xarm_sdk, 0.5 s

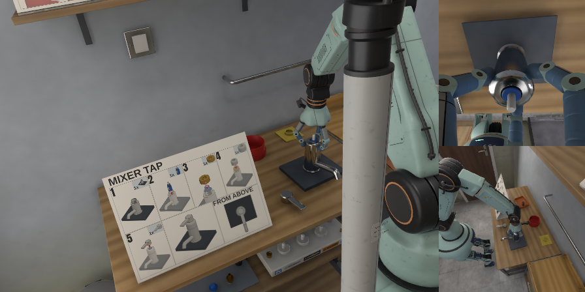R 446 -117 126, 1 0 -100, -52 -85 0, 48, tips 0 -32 145, 30 11 145, -23 22 145. Base. Camera -293 495 777, 78 -28 -56, -41 -91 -11
arm.set_servo_cartesian([446.5, -117.4, 126.4, -179.8, -0.4, -31.5])
arm.set_gripper_position(287)
arm.move_thumb(0.0, -32.4, 145.4)
arm.move_index(29.7, 11.1, 145.5)
arm.move_middle(-23.0, 21.9, 145.2)
base.move(0.0, 0.0, 0.0)

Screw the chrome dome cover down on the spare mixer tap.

arm.set_servo_cartesian([446.0, -118.1, 126.6, -179.8, -0.4, -32.3])
arm.set_gripper_position(407)
arm.move_thumb(0.0, -43.5, 146.7)
arm.move_index(36.6, 19.5, 146.6)
arm.move_middle(-35.4, 22.8, 146.3)
